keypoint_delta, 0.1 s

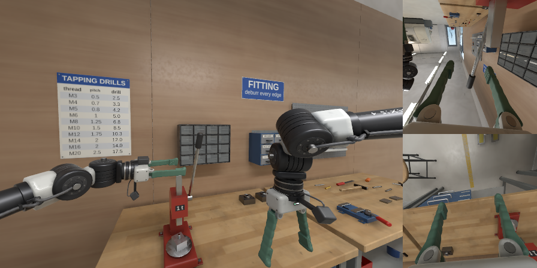R 224 322 341, 0 100 0, -96 0 -29, 124. L -96 155 544, 88 6 48, -47 -17 87, 82. Camera 1470, 0 4 100, 100 0 0

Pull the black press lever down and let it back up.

R500500500 L523466518504478492499482501
